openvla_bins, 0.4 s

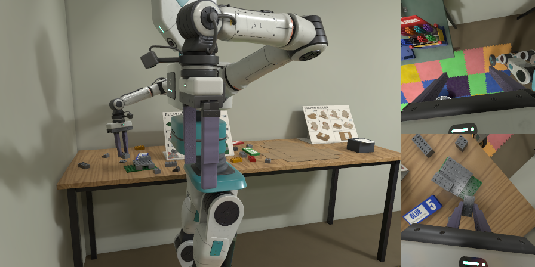R -411 104 1475, 10 99 11, -63 15 -77, 31. L -4 64 518, -1 98 20, -25 -19 95, 128. Base. Camera 1257, 1 -98 -20

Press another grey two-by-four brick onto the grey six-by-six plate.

165 126 114 128 27 106 42 128 128 128 128 128 128 255 128 128 128
